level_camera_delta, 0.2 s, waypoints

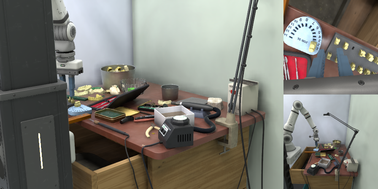R -276 405 1483, 0 100 0, -95 0 32, 21. Base. Camera 469, -1 27 96, 100 2 0

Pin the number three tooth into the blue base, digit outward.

R477500519500463500500 B500500500
